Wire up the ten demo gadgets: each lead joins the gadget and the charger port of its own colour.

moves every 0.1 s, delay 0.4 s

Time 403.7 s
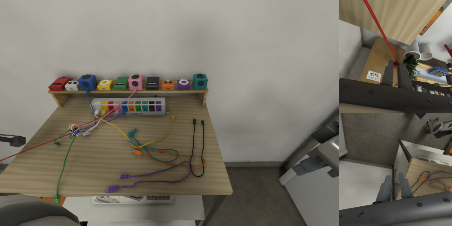C542 R575581286492598516410500455019e624536221 L357603297443582490517500401011e381507252 E525542

L499497494
L496498494
L494498493e500500494
L493498492499499502500
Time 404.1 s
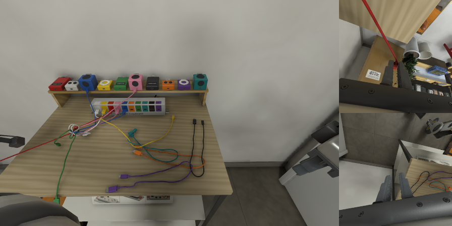C542 R575581286492598516410500455019e624536221 L358602295442581490517500402011e381505251 E525542

L500500500500500500500
L500501501499500501500
hold
L498500498
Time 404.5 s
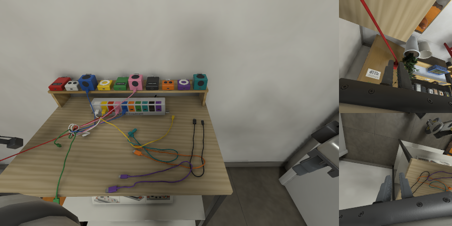C542 R575581286492598516410500455019e624536221 L358601294442581490517500401011e381505249 E525542

hold
hold
hold
Le498505496
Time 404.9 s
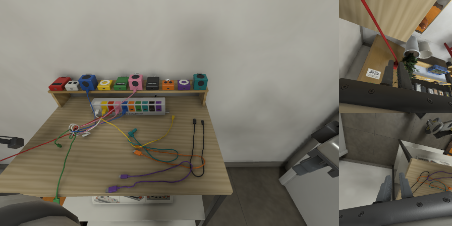C542 R575581286492598516410500455019e624536221 L358601294441580490517500401011e381505250 E525542

Le496512491
Le495516488
Le495518486
Le495520485
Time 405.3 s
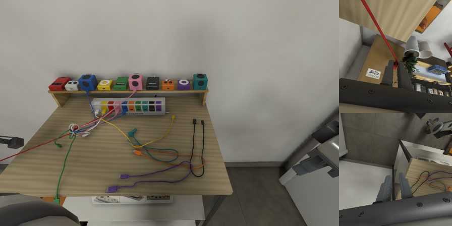C542 R575581286492598516410500455019e624536221 L358601294441580490517500401011e381506249 E525542

Le496521487
Le496523485
Le497523485
Le498521487
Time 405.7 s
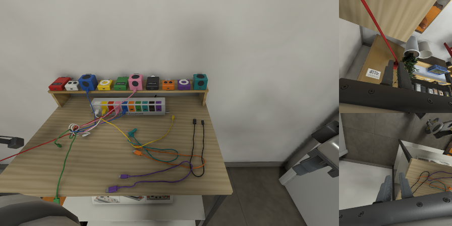C542 R575581286492598516410500455019e624536221 L358601294441580490517500401011e379513243 E525542

Le499522488
L497500499499499502500e499525488
Le500526490
hold
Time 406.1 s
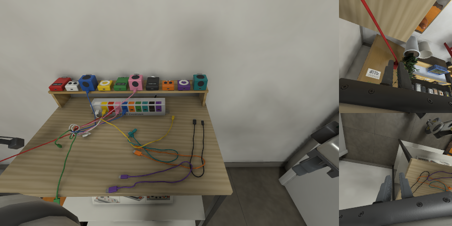C542 R575581286492598516410500455019e624536221 L358602294441580490517500401011e378523237 E525542

hold
hold
hold
L508497505500504500500e500502501
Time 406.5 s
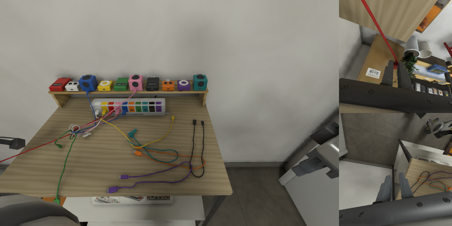C542 R575581286492598516410500455019e624536221 L358602294441580489518500402011e378532234 E525542

L519495513500510500500e499502504
L531494523500521499500e498499506
L540494530499531498500e499496506
L545494533499535497500e499495509
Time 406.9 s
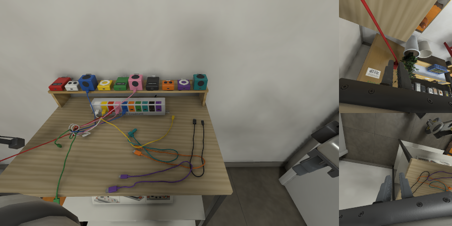C542 R575581286492598516410500455019e624536221 L360601295441580491516500401011e378532234 E525542

L547495533500535497500e499497511
L549496533499535497500e498497514
L550496533499536498500e498497517
L551496532499536498500e499498520
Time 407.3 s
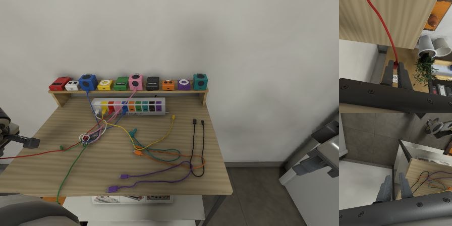C542 R575581286492598516410500455019e624536221 L375598307443581513476499403011e377531237 E525542

L553496531498535498500e499501524
L554496530498534498500e499502526
L554497529498534498500e502503530
L554497528498533499500
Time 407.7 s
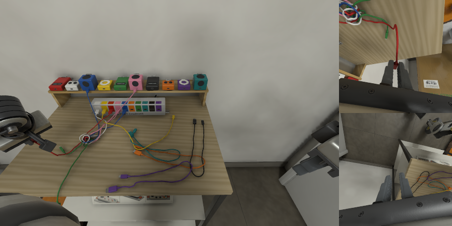C542 R575581286492598516410500455019e624536221 L397597321460583538430499429011e377530245 E525542

L553498526498531499500
L549500521498524499500
L542500516499516499500
L531500511500508500500
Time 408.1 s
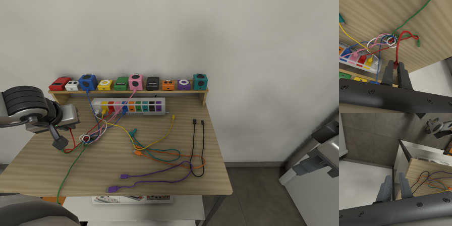C542 R575581286492598516410500455019e624536221 L420595334485586550404499472011e377531259 E525542

L520501506
L510501502
hold
hold
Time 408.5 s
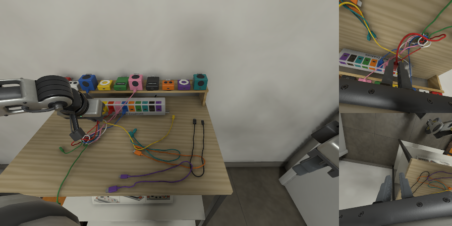C542 R575581286492598516410500455019e624536221 L438595341499587550400499499011e381532274 E525542

hold
L488495501494481496500
L478490501489462491500
L477488501489456490500
L478488501491457490500
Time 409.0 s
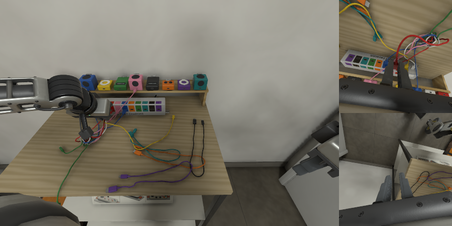C542 R575581286492598516410500455019e624536221 L441595342499586550400499499011e382532276 E525542

L480488501492456489500
L483489502494455489500
L486490503496456490500
L488492503498456492500
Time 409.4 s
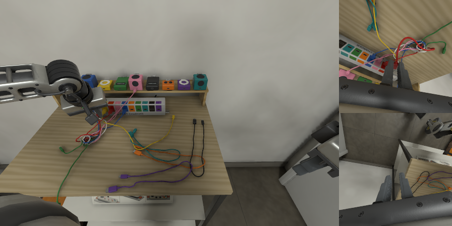C542 R575581286492598516410500455019e624536221 L433591342488593534414507449011e383532279 E525542

L491493503499454494500
L495495504499453496500
L500497506498454498500
L505499506495455499500
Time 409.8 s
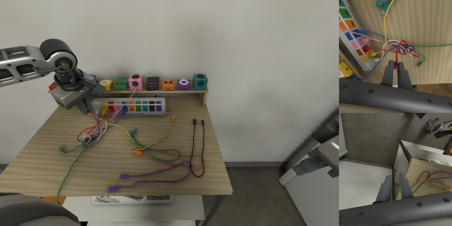C542 R575581286492598516410500455019e624536221 L426587343486598517466512407011e384532281 E525542

Re501500500 L511499506492455496500e516497524
L516499506490454493500e515497521
L516498506490456490500e511499515
L515500504491457488500e505501506
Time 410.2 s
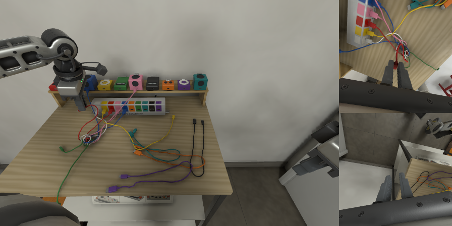C542 R575581286492598516410500455019e624536221 L424585345484599503534509406011e388532289 E525542

L512499503494456488500e498501497
L509500501493455488500e491502490
L505501495487456488500e490502488
L503502490483462488500e491502489
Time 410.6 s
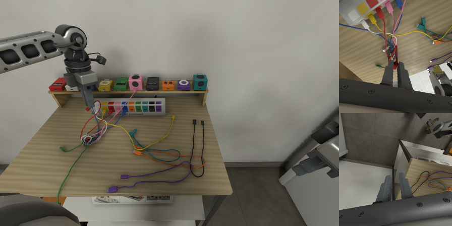C542 R575581286492598516410500455019e624536221 L430585347501598482585490448011e393532295 E525542

L501501492488477492500e493501492
hold
L500500500499499500500
hold
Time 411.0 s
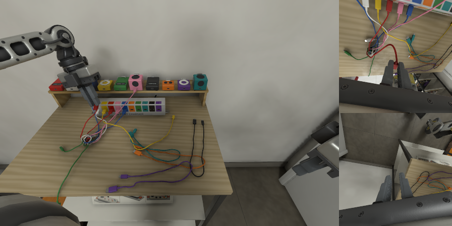C542 R575581286492598516410500455019e624536221 L434585346532592478595470513011e390533291 E525542

hold
hold
L501501492491487490500
L502502485482474479500
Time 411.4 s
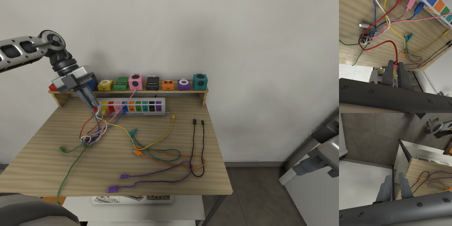C542 R575581286492598516410500455019e624536221 L434585345539589476590467528011e389533290 E525542

L500502484480469473500
L499501487484469472500
L497500490490467472500
L495499494496463475500e482494455
